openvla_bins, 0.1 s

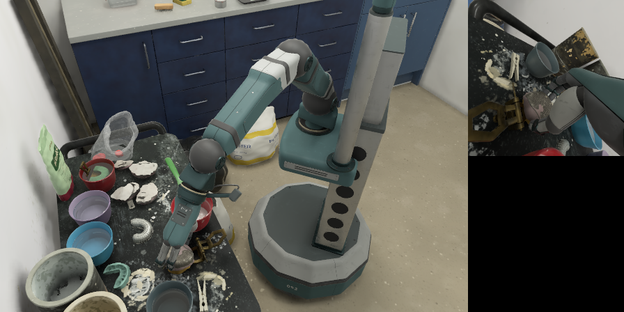R -128 220 805, -17 73 67, -43 55 -72, 55, tips 15 12 124, 21 82 125, 3 81 125. Camera 1563, -1 -74 -68

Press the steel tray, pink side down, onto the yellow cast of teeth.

128 128 128 128 128 128 160 128 126 128 128 130 128 128 130 128
